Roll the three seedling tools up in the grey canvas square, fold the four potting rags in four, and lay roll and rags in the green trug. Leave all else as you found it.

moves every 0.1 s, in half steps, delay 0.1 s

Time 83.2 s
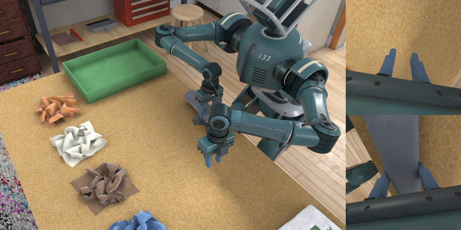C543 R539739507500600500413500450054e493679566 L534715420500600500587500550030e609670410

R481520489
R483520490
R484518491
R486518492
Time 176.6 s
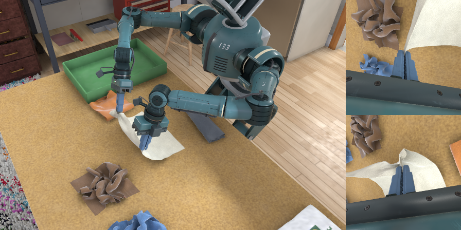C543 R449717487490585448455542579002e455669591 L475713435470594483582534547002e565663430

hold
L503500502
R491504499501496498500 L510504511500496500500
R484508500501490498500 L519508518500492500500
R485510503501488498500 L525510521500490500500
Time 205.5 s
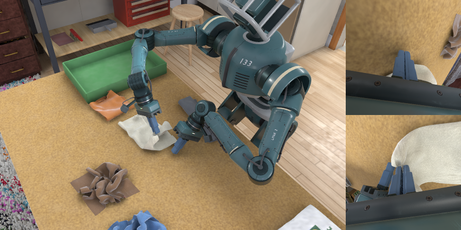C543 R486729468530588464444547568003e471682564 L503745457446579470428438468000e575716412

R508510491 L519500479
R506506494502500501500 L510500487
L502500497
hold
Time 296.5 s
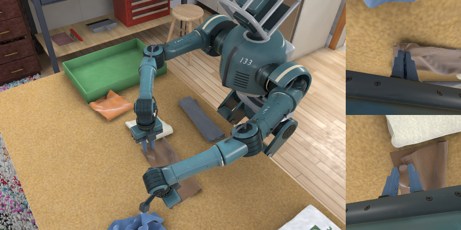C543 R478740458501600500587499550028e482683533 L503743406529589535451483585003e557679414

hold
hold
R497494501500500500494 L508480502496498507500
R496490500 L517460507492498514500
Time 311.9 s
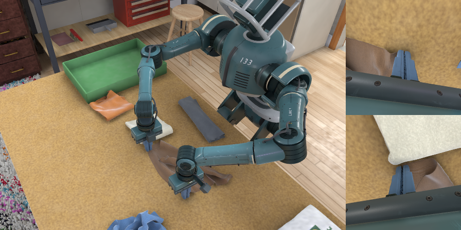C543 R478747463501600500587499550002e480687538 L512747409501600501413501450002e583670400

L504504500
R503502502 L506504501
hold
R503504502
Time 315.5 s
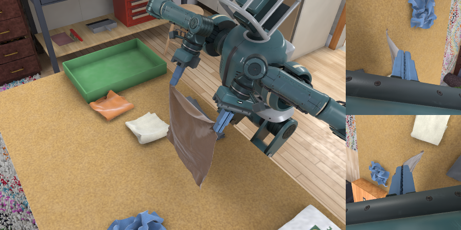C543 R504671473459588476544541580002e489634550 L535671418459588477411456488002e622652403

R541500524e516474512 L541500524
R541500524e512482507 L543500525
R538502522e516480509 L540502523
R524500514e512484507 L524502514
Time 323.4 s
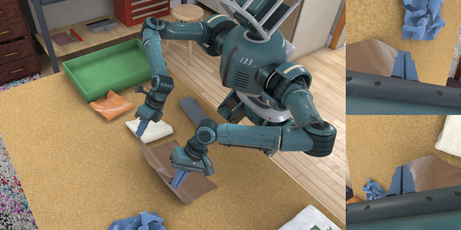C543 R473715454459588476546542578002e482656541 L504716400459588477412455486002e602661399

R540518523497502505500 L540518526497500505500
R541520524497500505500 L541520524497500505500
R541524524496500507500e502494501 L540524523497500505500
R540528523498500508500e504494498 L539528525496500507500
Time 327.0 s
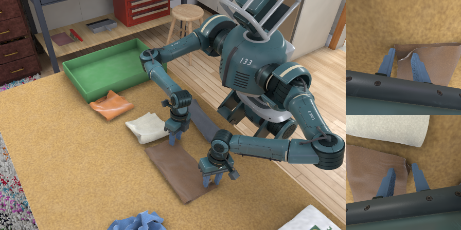C543 R504744471491599495561510579034e479695542 L535745419491599495405490469034e609671397

hold
R500496500500498500496 L500496500500502500508
R502478504501492498500 L506480501501512498500
R504460509503484499500 L510464503499522497500
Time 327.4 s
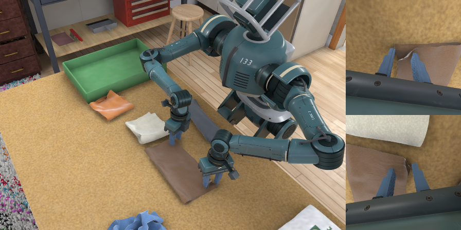C543 R504744471491599495561510579034e479695542 L535745419491599495405490470036e609672397

R500462512503478499500 L506466501499528497500
R495472513504474498500 L503478499500530496500
R483480518504472498500 L499486495500532496500
R474482524504470498500 L494488494499534497500
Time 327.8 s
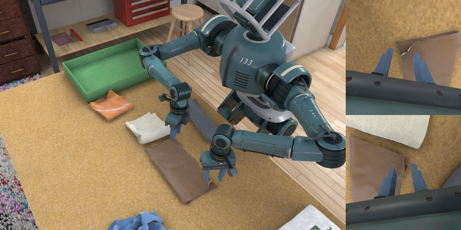C543 R504736474493600496545507589030e477690545 L536738419493600496401493492042e611670397

R463484532504470498500 L490490494499532497500
R457486535504470498500 L488492493499532497500
R453490537503470499500 L488496493500534496500
R451492541503470499500 L487496490500534496500
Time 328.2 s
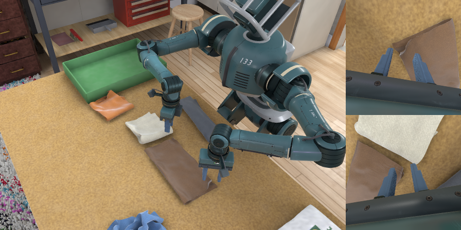C543 R495733481495600497524504597030e474688554 L534736418495600498402495517042e608669397

R452494539504470498500 L487496490499532497500
R456496537502470497500 L486498492499532497500
R459498534501470498500 L486500492501532498500
R461502531501470498500 L486502492502534501500
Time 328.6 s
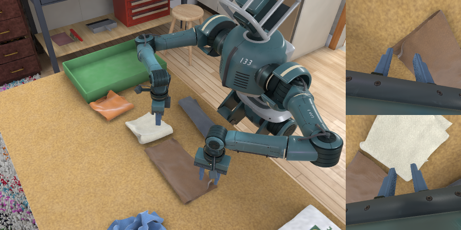C543 R485731489497600498502503600030e472687565 L531735416497600499409498541042e605669397

R463506527499472497500 L485504494502534501500
R463510527498472496500 L485506494502532501500e486496501
R465512528498472499500 L483508493502532501500
R465514528498472499500 L483508493502534501500
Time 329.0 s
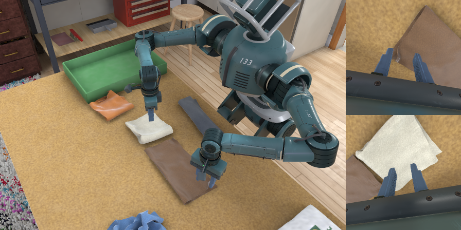C543 R478733494499600497482503598030e471687571 L528736415497600501420497560042e603669397

R465518528499470497500 L483512493502534501500
R463520527498472496500 L483514493502532501500
R466524526497472498500 L483516493503532499500
R468522523498474499500 L483514493502530501500
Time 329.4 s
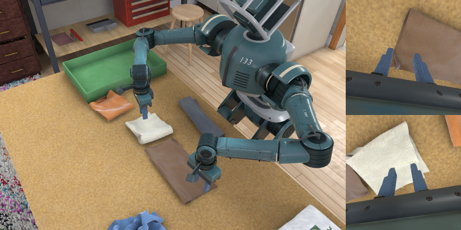C543 R470736500502600495462505592030e472689578 L525739413497600503438496578042e600670397

R480514514500482500500 L489510496502520501500
R494506506500494500500
hold
hold
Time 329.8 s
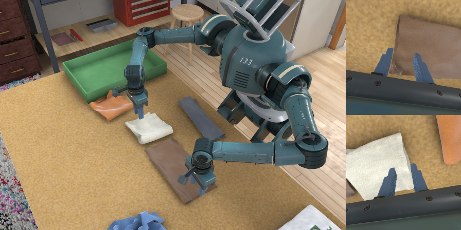C543 R466740504503600495450506586030e472690582 L522741412498600505451494587042e597671397

R497512501 L500512496500500500496
R498526503 L500524493
R498530503 L500526493
R499524502 L499522497
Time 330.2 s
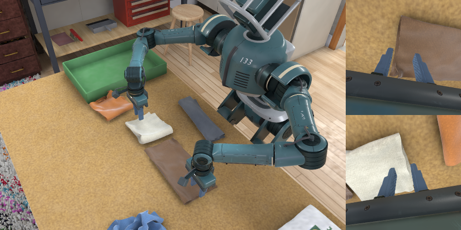C543 R465743504503600495450506586030e472692582 L522744411498600505451494587042e597673397

R500520500 L498518499
R500516500 L500516500
R500508500
R500502500
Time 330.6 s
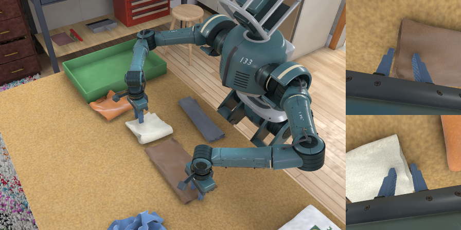C543 R465747504503600495450506587030e473693582 L522747411497600505451495587038e596674397

L500502500
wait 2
R500502500502500501497 L500502500498500499497
R500502500503500502500 L499504502
R501502498504500500497 L498502503498500499500
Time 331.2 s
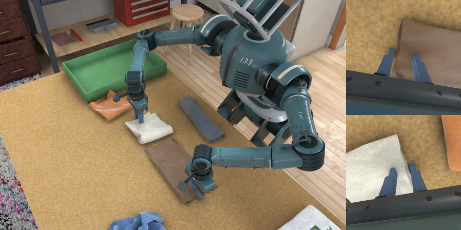C543 R465747504502600495450505587027e473693582 L522747411498600504450496587035e596674397

L498502503500500500497
R500502500502500501497 L498502503
R501502498 L499502502500498500497
R501502498500500500497 L498502503
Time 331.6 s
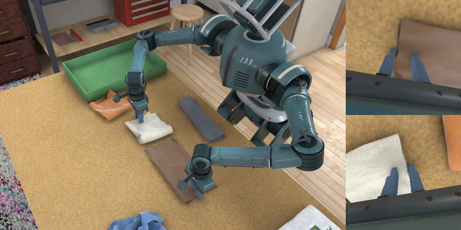C543 R466747504502600497450504587022e473693581 L522747412498600504450496587029e596674397

L499502502500500500497
R501504498500500500497 L498502503
L499504502501500498497
R501504498501500498497 L499504502
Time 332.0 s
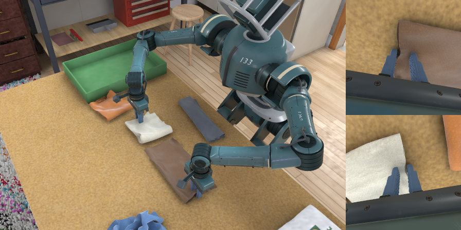C543 R466747504501600496450504587017e473693581 L522747412498600503450496587024e595674397

R502504497 L499504502500500500497
R502504497500500500497
L499504502498500499497
R501504498500500500497
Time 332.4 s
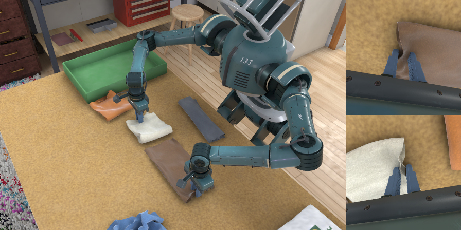C543 R466747503502600497450504587013e472693580 L521747413498600504450496587019e595674397

L499504502500500500497
hold
R501504498 L499504502500500500497
hold
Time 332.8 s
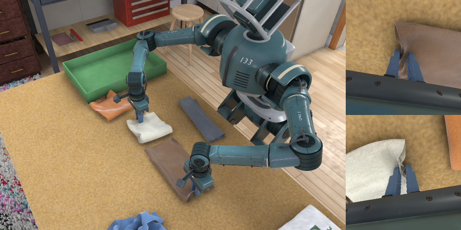C543 R466747503501600497451504587011e472693580 L521747413498600503450496587013e594674397

L499504502501500498497
R501504498
L499504502500500500497
hold
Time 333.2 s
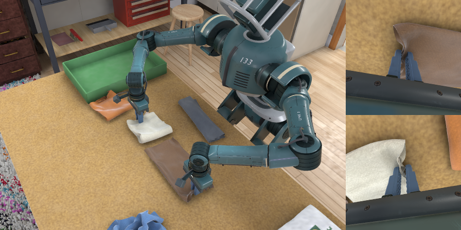C543 R466747503501600497451504587011e472693580 L521747414498600504450496587006e594674398

L500504500498500499497
R502504497 Le495494501
L499504502
R501504498501498498497
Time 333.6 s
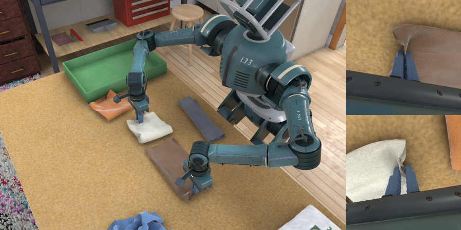C543 R466747503501600497451504587011e472693580 L521747414498600503450497587003e594673398

hold
L500504500502500501508
R501504498500500500496
R501504498500500500508
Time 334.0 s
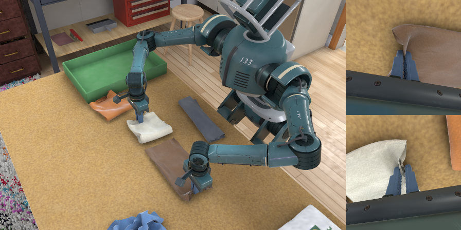C543 R466747503502600497450504587009e472693580 L521747414498600503450496587004e594673398

R500504500500500500508
R500504500500500500508
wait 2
R501500498500500500507 L500502500501500498507
R501494498 L500500500
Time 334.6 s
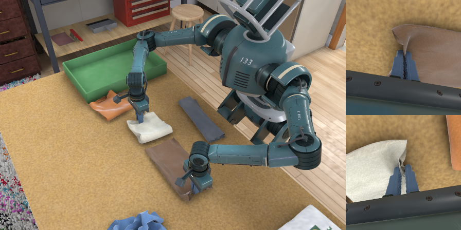C543 R466747503501600497450503587010e472693580 L521747414498600503450496587004e594673398

R501488498 L499498502
R502480497499500497507 L499496502
R505472491500500500507 L499492502
R508462486500500500500 L500490500
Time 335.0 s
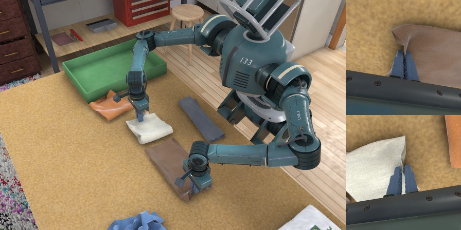C543 R466744503502600497450504587008e472692579 L520747414498600504450496587004e593673398

R512452479500500500507 L500490500
R514446471500500500507 L499490502
R517446466502500501507 L499490502497500501500
R522448462 L499490502
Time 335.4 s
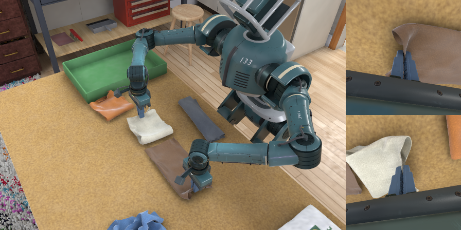C543 R469733497502600497450504587003e471687572 L520744415498600504450496587004e594672398

R525450457503500502507 L499490502500500500500
R527452453 L499490502
R526464451503500502500 L500490500
R528476449 L499490502
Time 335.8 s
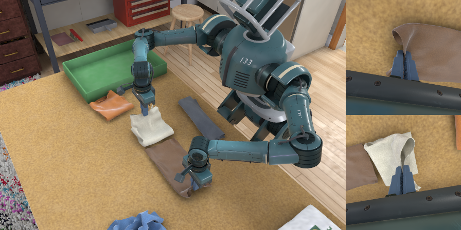C543 R475722488501600499450501587003e472681560 L520742415498600503450496587004e594671398

R530488448 L499492502
R529496450 L499492502
R529502450 L499492502
R529502450 L499492502
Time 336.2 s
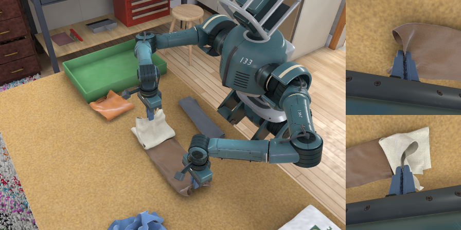C543 R481720478500600500450500587003e474680551 L520740415498600503450496587004e594670398

R529502447 L499492502
R526502451 L499492502
R517502471 L499494502
R505500491
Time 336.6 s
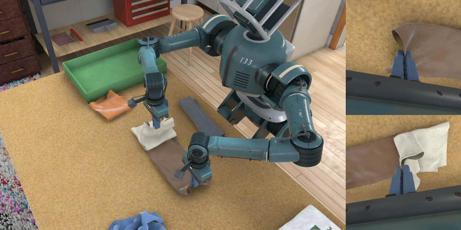C543 R487720467501600500450500587003e478679540 L520739416498600503450496587004e594670398

hold
hold
R500500500
hold
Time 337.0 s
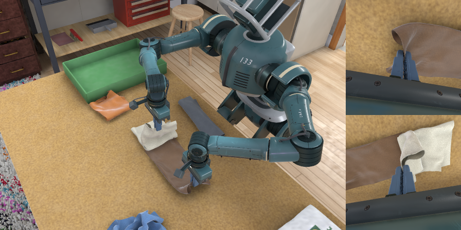C543 R488720466500600500450501587003e479679539 L520738416498600503450496587004e594670398

hold
hold
hold
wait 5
R489502519491500495500
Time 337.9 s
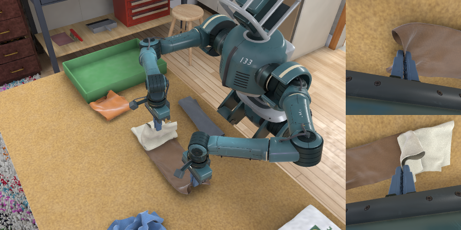C543 R488720466500600500450500587003e479679539 L520738416498600503450496587004e594670398

R481502537481500489500
R476502546476500486500
R478504542476500486500
R479508541476500486500
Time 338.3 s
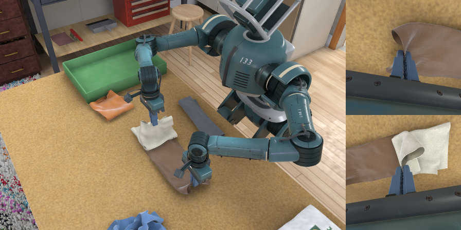C543 R483721473508599486451516586003e474683552 L520738416498600503450496587004e594670398

R478512542476500486500
R477520544474500485500
R478528542475500483500
R481534537477500484500
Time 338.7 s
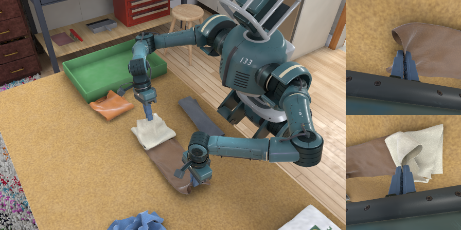C543 R478725484520592465454540579003e472693576 L520738416498600503450496587004e594670398

R484534532478500487500
R484532528481500489500
R486532524483500490500
R488532521484500491500
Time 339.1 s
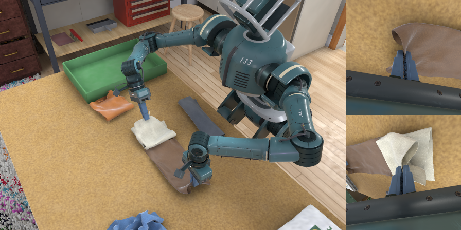C543 R474731489527584453458554573003e475699586 L520738416498600503450496587004e594670398

R492534518484500491500
R494534515484500491500
R494534510486500492500
R497520505491500495500
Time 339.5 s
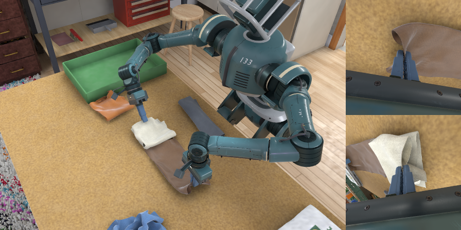C543 R473739493533576444462565566003e478704594 L520738416498600503450496587004e594670398

hold
hold
R500500500
R500500500500500500525
R499500502502500501500
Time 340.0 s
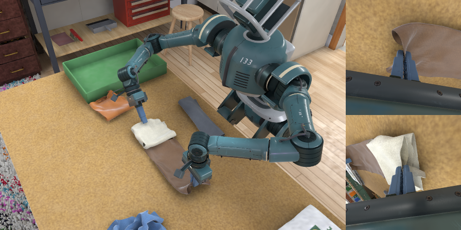C543 R472740494534574442463567564004e479706596 L520738416498600503450496587004e594670398

R497500505503500502500
R493498508507500504500
R487496514510500506500
R479496520516500509500
